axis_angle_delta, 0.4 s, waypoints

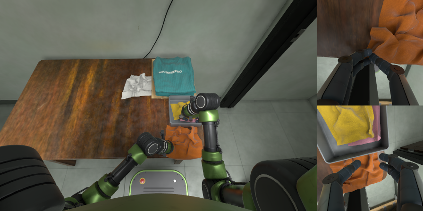R 431 -183 125, 9 -24 -97, -9 -97 23, 40, tips 0 -29 145, 12 28 146, -12 28 147. L 279 -29 40, 8 0 -100, 2 -100 1, 0, tips 0 7 146, 12 -4 147, -12 -4 147. Base. Head 0 60. Camera 98 0 859, 50 0 -87, 0 -100 0

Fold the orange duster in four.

right position: -3.6 0.9 -0.5; rotation: 0.87 0.03 -0.49 2.0; gripper: 4.0; thumb: 0.0 0.0 0.0; index: 0.0 0.0 0.0; middle: 0.0 0.0 0.0
left position: 1.7 3.4 0.0; rotation: 0.13 0.15 -0.98 3.4; thumb: 0.0 -1.4 -0.6; index: 0.0 1.1 -0.5; middle: 0.0 1.1 -0.4
base: 0.0 0.0 0.0
head: 0.2 0.0
